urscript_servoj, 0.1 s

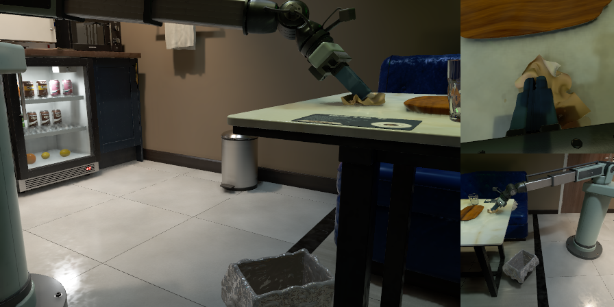R joints 24 83 197 197 -21 -41 -150, 978 -462 744, 53 -49 -69, -68 -73 0, 2. Camera 555 -1186 797, 19 96 -22, 98 -20 0
servoj([0.4121, 1.4538, 0.197, 0.197, -0.3722, -0.7143, -2.6190])
rq_move(251)

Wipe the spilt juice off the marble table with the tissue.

servoj([0.3947, 1.4537, 0.196, 0.196, -0.3877, -0.7200, -2.5945])
rq_move(244)
